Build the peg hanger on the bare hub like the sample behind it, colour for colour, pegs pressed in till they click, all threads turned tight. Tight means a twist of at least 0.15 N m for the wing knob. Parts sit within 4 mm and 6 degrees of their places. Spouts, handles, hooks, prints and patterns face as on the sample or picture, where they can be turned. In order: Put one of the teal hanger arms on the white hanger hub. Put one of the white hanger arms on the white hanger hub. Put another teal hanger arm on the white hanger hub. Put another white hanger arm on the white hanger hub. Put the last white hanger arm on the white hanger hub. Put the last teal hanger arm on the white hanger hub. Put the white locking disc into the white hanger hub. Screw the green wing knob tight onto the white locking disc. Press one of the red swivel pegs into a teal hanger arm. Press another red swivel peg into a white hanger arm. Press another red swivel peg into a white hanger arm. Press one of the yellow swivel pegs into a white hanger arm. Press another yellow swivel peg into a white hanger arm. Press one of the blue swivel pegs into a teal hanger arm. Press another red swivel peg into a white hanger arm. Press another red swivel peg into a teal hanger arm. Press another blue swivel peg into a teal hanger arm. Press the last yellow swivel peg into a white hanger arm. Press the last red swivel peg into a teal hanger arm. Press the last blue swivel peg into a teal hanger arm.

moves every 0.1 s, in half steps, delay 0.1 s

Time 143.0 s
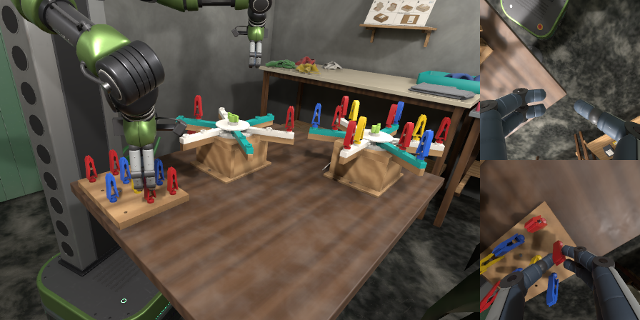C525 R457573382500600500525500403008t500486646i512511647m488511647e398476406 L516535532500600500499500600038t500528630i512473631m488474631e430475509

R510420526498500498500m500494500
R519404549497502497500
R528400570495504497500t500504499i500498499m500499499
R535402586495504495500t500508497i500495498m500497497
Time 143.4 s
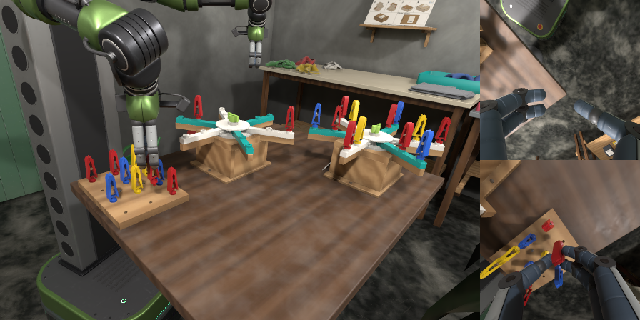C525 R459561386501600499525499403008t500484646i512511647m488506647e393476410 L516535532500600500499500600038t500528630i512473631m488474631e430475509

R540404596495506495500t500512496i500492497m500495497
R541408602497506495500i500491496
R541414602496506493500t500507497i500490496
R538436596497506495500i500488496m500498499
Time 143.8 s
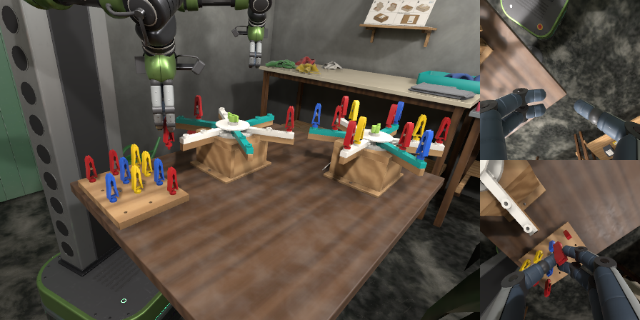C525 R465546400503600495522495403000t500490644i512512647m488502644e387476412 L516535532500600500499500600038t500528630i512473631m488474631e430476509

R533460583497504495500m500498499
R522492561497504497500t500506498i500488495
R512516536
R504522518
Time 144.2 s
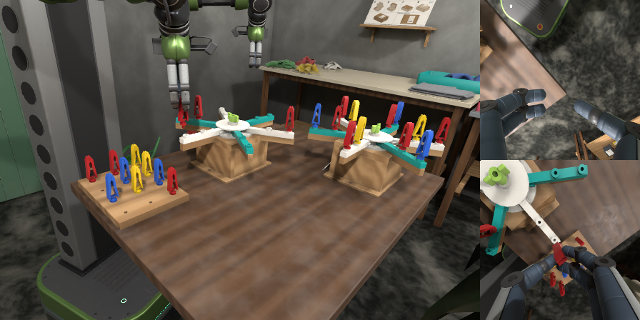C525 R470541412506600493519492402000t500489644i512511647m488501643e386476412 L516535532500600500499500600038t500528630i512473631m488474631e430476509

hold
hold
hold
hold
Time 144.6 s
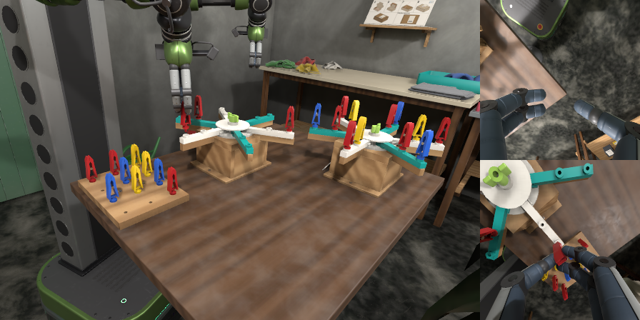C525 R471543414506600493519492402000t500489644i512511647m488501643e386476412 L516535532500600500499500600038t500528630i512473631m488474631e430476509

R498502500500498498500
R498506498500496498500
R498510498
R498512498
R498514500
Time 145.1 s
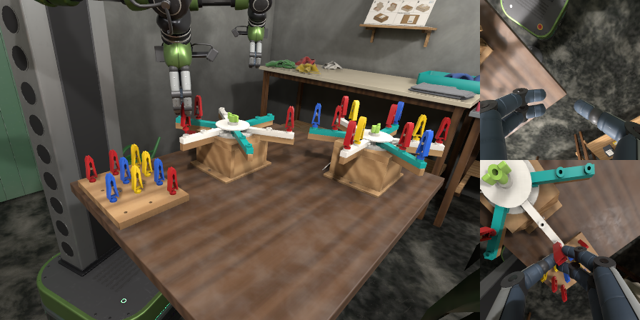C525 R471544414507600493520492402000t500489644i512511647m488501643e386476412 L516535532500600500499500600038t500528630i512473631m488474631e430476509

R498512500
R498510500
hold
hold
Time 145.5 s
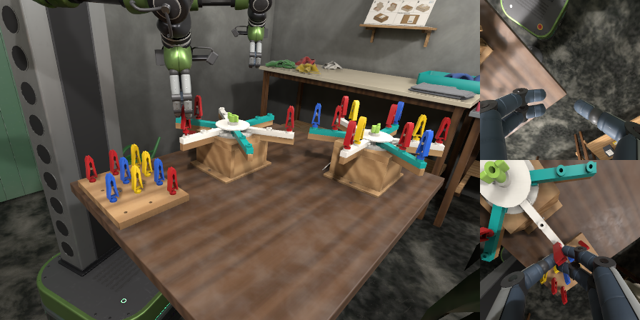C525 R471546414507599493520492402000t500489644i512511646m488501643e386476412 L516535532500600500499500600038t500528630i512473631m488474631e430475509

hold
Rt500510496i500485494m500496498
R497506503t500522488i500476488m500487493
R495510503t500533477i500467480m500478486
R493516506i500465478
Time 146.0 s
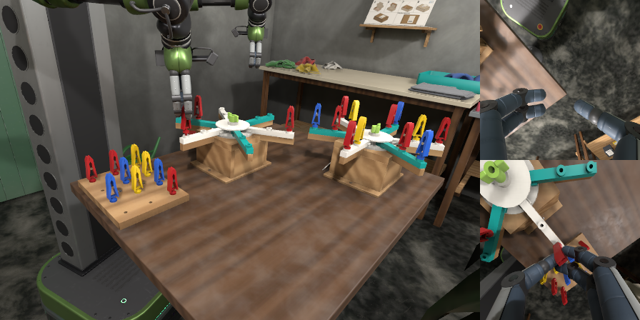C525 R471546414507599493520491402000t500491643i512511646m488497642e386476412 L516535532500600500499500600038t500528630i512473631m488474631e430475509

R493522504t500531479
R491524504t500530480
R490526502i500464478
R490526500t500529481
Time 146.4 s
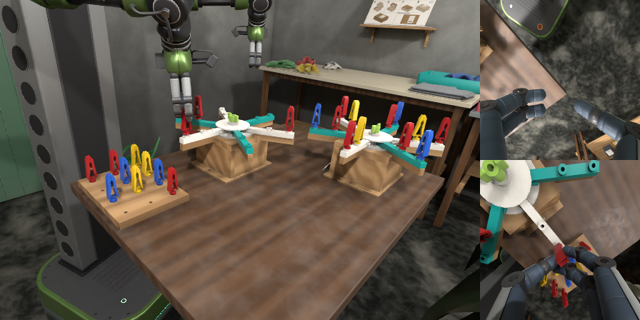C525 R471548414508599492520491402000t500492642i512512646m488494640e386476412 L516535533500600500499500600038t500528630i512473631m488474631e430475509

R492520500
Rt500531478i500467482
hold
hold
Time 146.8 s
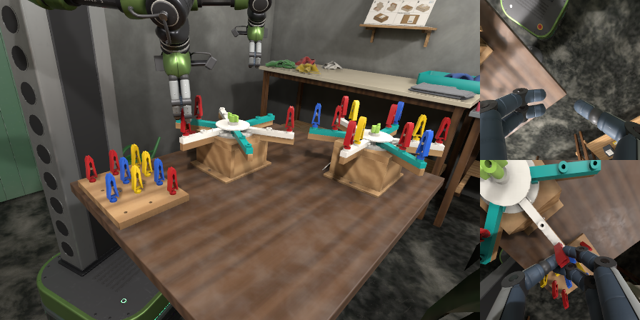C525 R471549414508599492520491402000t500493641i512512646m488494640e386476412 L515535533500600500499500600038t500528630i512473631m488474631e430475509

R494510499t500517491i500481493m500492495
R494504499t500499500i500499500m500500501
R494502499t500498500i500501500m500501500
Rt500497501i500501500m500502500
Rt500498500i500502500m500503500
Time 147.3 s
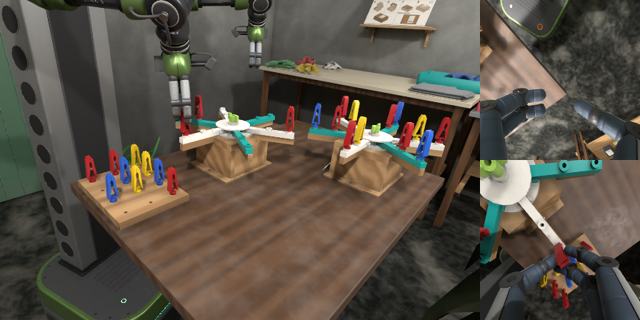C525 R470549414508599493520491402000t500490642i512515647m488496641e385476412 L516535532500600500499500600038t500528630i512473631m488474631e430476509

R496496499t500492501i500507499m500514502
R496478501t500491502i500508499m500520504
R496458499i500506500m500519505
R487446499t500495502i500501500m500513503
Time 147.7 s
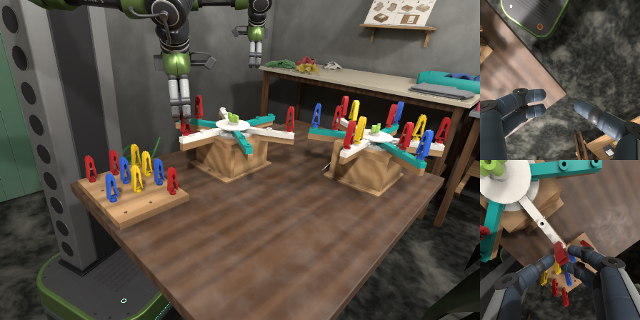C525 R470548414507600493520491402017t500482644i512521646m488510644e385476412 L516535532500600500499500600038t500528630i512473631m488474631e430476509

R474450495502498502500i500499501m500507502
R449484493505496505500t500498501m500504501
R428524489508494507500
R409562487508494508500
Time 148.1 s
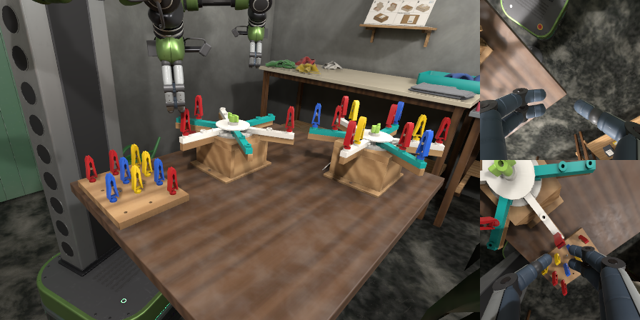C525 R466542414506600494522493403025t500479645i512521647m488520646e382476413 L516535532500600500499500600038t500528630i512473631m488474631e430476509

R402586485508494508500t500499500
R411604487508494508500
R426610490
R452606494
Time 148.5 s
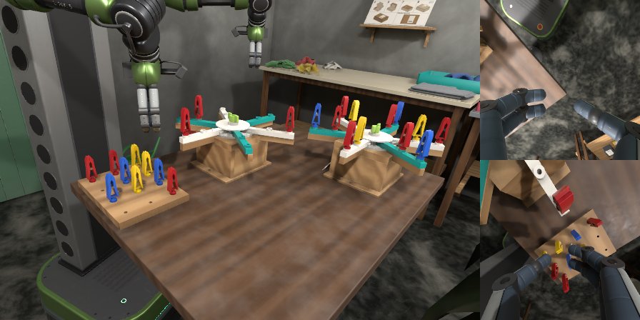C525 R452555412501600499525499403026t500478645i512521647m488520646e375475415 L515535532500600500499500600038t500528630i512473631m488474631e430476509

R473594498502498502500
R489578498
R496562499
R498540500
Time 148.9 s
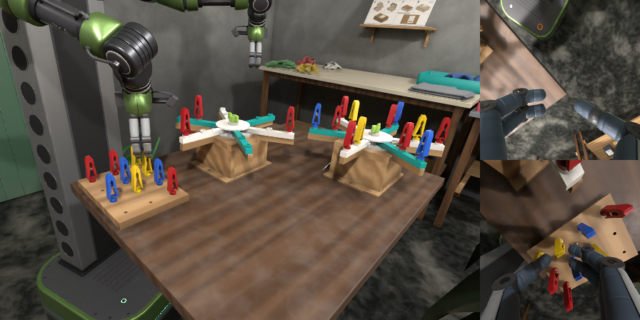C525 R447570411500600501526500403026t500478645i512521647m488520646e377475415 L516535532500600500499500600038t500528630i512473631m488474631e430476509

R498520500
hold
hold
R498500500
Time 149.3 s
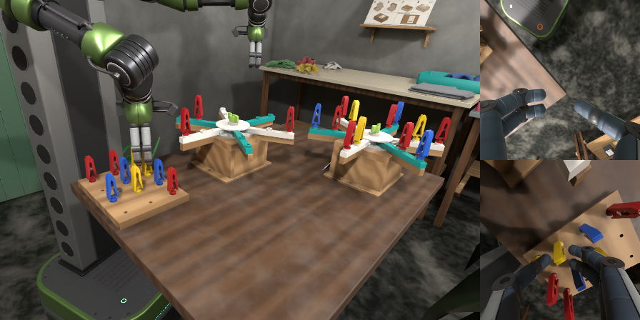C525 R447573411500600501526501403026t500478645i512521647m488520646e379476414 L516535532500600500499500600038t500528630i512473631m488474631e430476509

hold
Rt500504500i500495500m500496500
Ri500494500
R498502500t500504500i500494499m500495500
Rt500504500i500494499m500495500
Rt500504500i500495500m500495500
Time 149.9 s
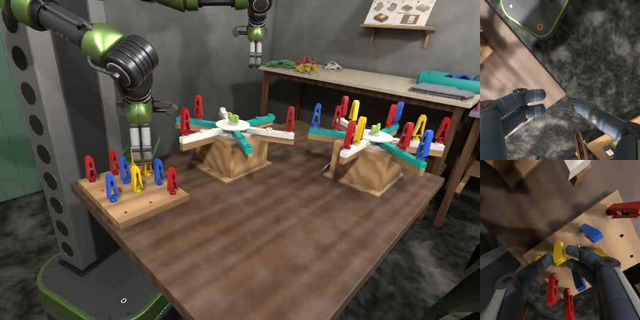C525 R447573411500600501526500403018t500482645i512516647m488517646e379476414 L516535532500600500499500600038t500528630i512473631m488474631e430476509

Rt500504500i500496500m500495500
Rt500504500i500496500m500495500
Rt500504500i500495500m500495500
R500498500t500499500i500499500m500495500
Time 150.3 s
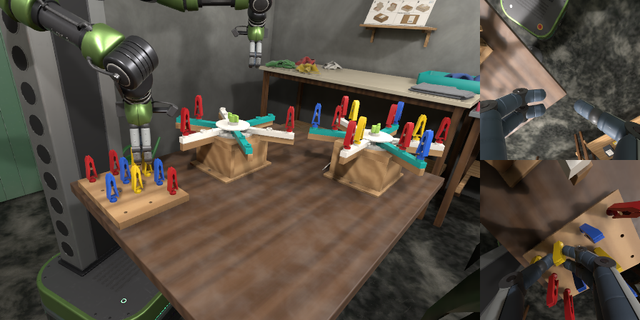C525 R447574411500600501526500403009t500486645i512512647m488511647e379476414 L516535532500600500499500600038t500528630i512473631m488474631e430476509

R498484500m500495500
R498466500t500504498i500496498m500499499
R498438500t500509497i500493498m500497498
R500412500t500512496i500491497m500495497
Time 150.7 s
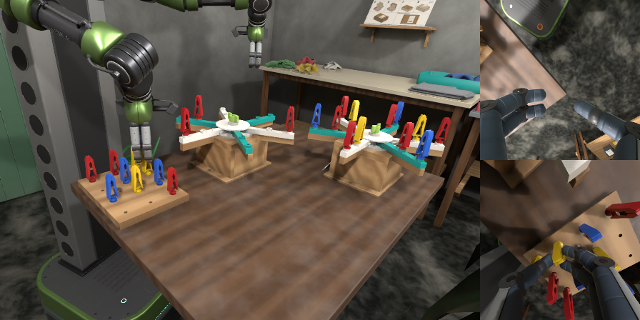C525 R447572411500600500526500403006t500485645i512511647m488506646e379475415 L516535532500600500499500600038t500528630i512473631m488474631e430476509

R507386503i500490496
R513372505498502500500i500488495
R525366511498502498500i500487494
R538366516498502498500
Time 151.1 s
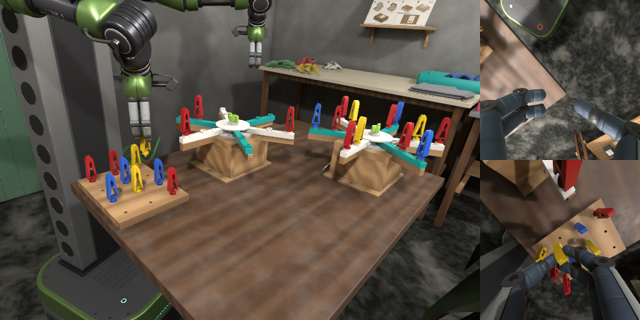C525 R448557411501600500526500403000t500490644i512512648m488502644e373475416 L516535532500600500499500600038t500528630i512473631m488474631e430476509

R556374522497504497500
R574384529495504497500
R590402537495506495500
R604424543495506495500
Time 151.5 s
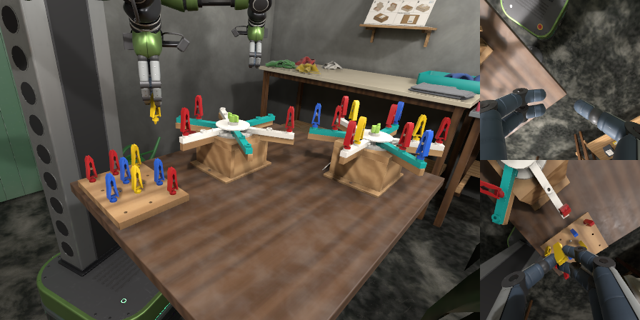C525 R456537414502600498524498403000t500490644i512512647m488502644e375475414 L515535532500600500499500600038t500528630i512473631m488474631e430476509

R608462544494506493500
R604502543494506493500
R581546533
R556576522497504497500
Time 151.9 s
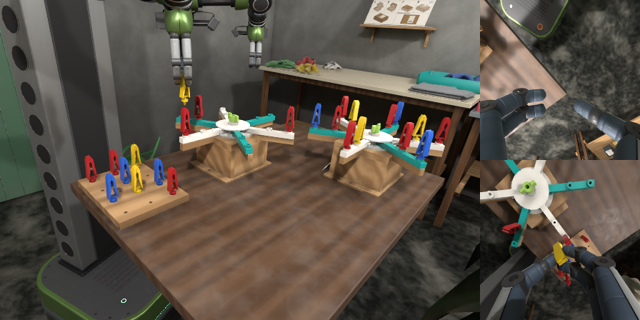C525 R472529420505600495521494402000t500490644i512512647m488502644e387476412 L516535532500600500499500600038t500528630i512473631m488474631e430476509

R529582512
R513568505
R502544502
hold
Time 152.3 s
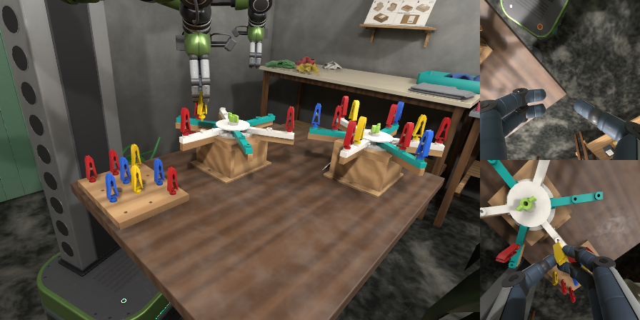C525 R480540423505600493519492402000t500490644i512512647m488502644e394476411 L516535533500600500499500600038t500528630i512473631m488474631e430475509

hold
R498502500
hold
hold
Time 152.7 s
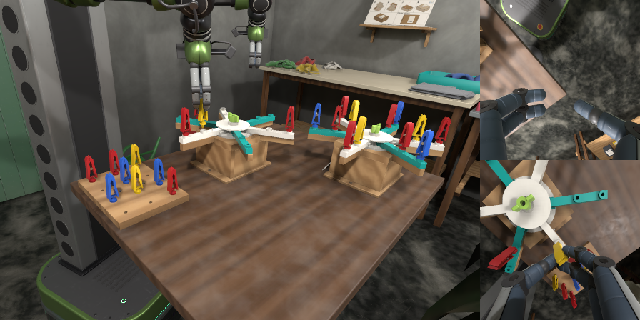C525 R480543423506600493519492402000t500490644i512512647m488502644e394476411 L516535533500600500499500600038t500528630i512473631m488474631e430475509

R498502500497500497500
R496504501494500493500
R496510501
R496512501t500507497i500486494
R498514500
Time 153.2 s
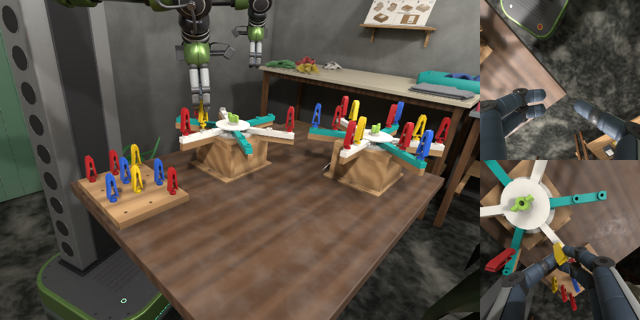C525 R480544423508599491519490402000t500490644i512512647m488502644e393476411 L516535532500600500499500600038t500528630i512473631m488474631e430475509

R498512500
hold
R498506498
hold
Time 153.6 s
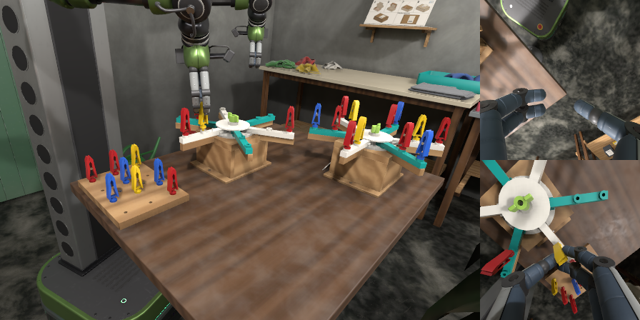C525 R480545423509599491519489402000t500490644i512511647m488502644e393476411 L516535533500600500499500600038t500528630i512473631m488474631e430475509

hold
hold
R496504501
R497506503t500516493i500478490m500491496
R495512503t500528483i500469482m500482489
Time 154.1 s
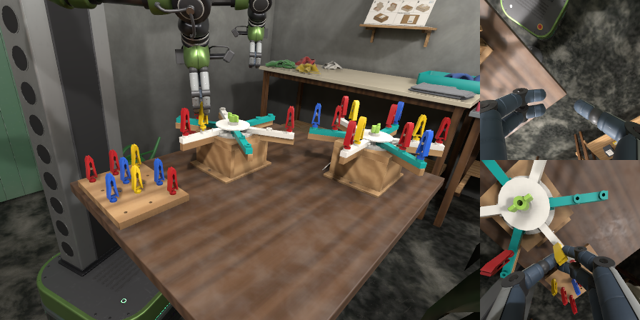C525 R480546423509599491519489402000t500490644i512511647m488502644e393476411 L516535533500600500499500600038t500528630i512473631m488474631e430475509

R493516504t500534476i500463476m500478485
R492522502t500532478
R490526502m500483488
R490528500t500529480m500484489
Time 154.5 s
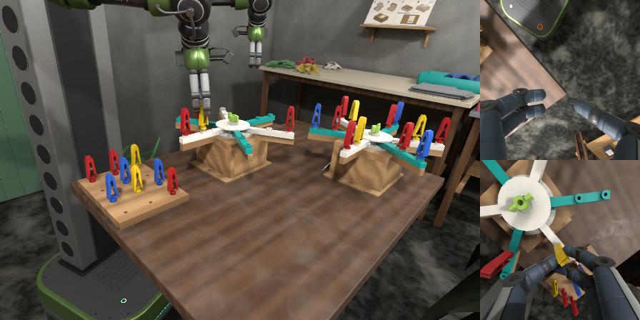C525 R480547424510599491519489402000t500493642i512512647m488495640e393476411 L516535533500600500499500600038t500528630i512473631m488474631e430475509

R490528500t500529481
Rt500532477i500465480
R492518500
hold
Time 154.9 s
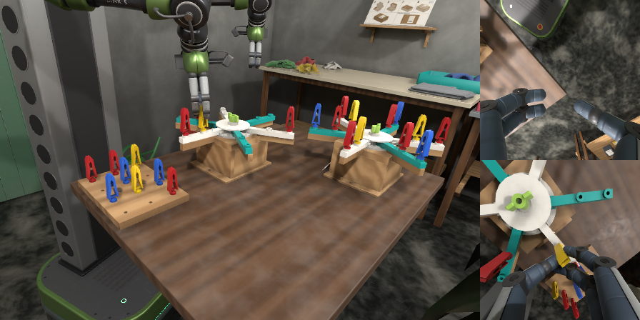C525 R480548424510599491518489402000t500494642i512513646m488495640e393476411 L515535533500600500499500600038t500528630i512473631m488474631e430475509

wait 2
R491510498t500516491i500480492m500492495
R491504498t500499500i500499500m500499500
R493502497t500498500i500501500m500501500
Rt500498500i500502500m500502500
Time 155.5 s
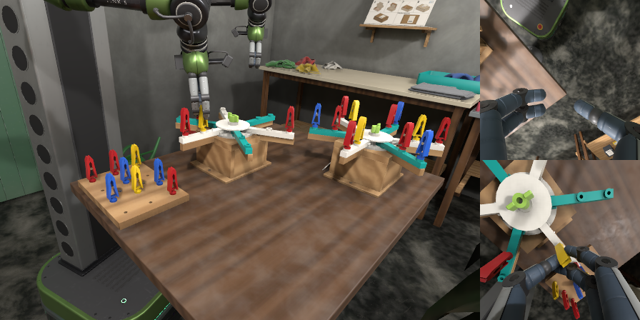C525 R480549424510599491519489402000t500493641i512515647m488496641e392476411 L515535533500600500499500600038t500528630i512473631m488474631e430476509

Rt500498500i500502500m500503500
R496496499t500492501i500506499m500514502
R496478501t500491502i500507499m500519504
R496458499t500491503i500505499m500518505
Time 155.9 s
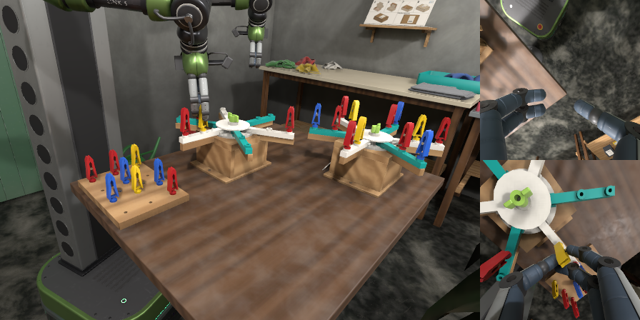C525 R479549424509599491519489402003t500489642i512518647m488500641e392476411 L516535532500600500499500600038t500528630i512473631m488474631e430476509

R490432492t500494503i500501500m500512504
R479418480502500502500i500499500m500507502
R458436456503498503500t500497501i500498500m500504501
R434468435505496505500
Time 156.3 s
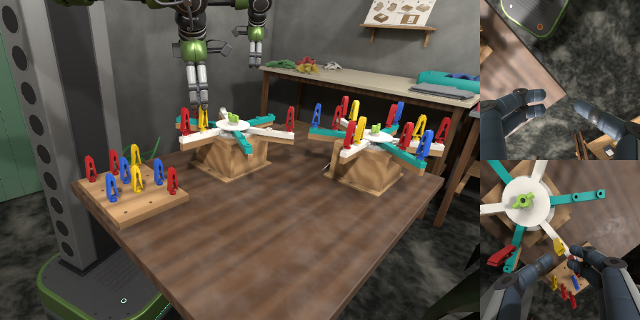C525 R478541423509599491519490402024t500480645i512522646m488518646e390476411 L516535533500600500499500600038t500528630i512473631m488474631e430476509

R416508418506494507500
R409538412508494507500
R408558410506494507500m500501500
R409570412506494507500
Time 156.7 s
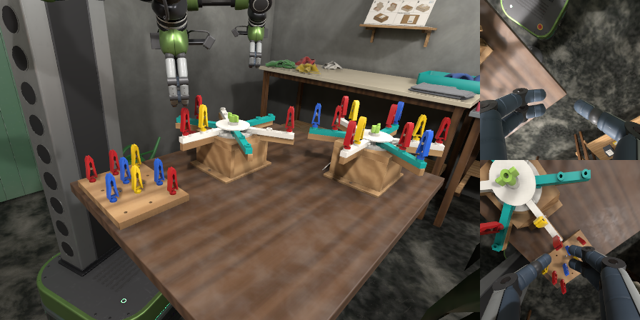C525 R467539412506600495521494403026t500478646i512521646m488520646e383476413 L516535532500600500499500600038t500528630i512473631m488474631e430476509

R411578413506494509500
R416584418506494507500
R430594434504496507500
R446602450
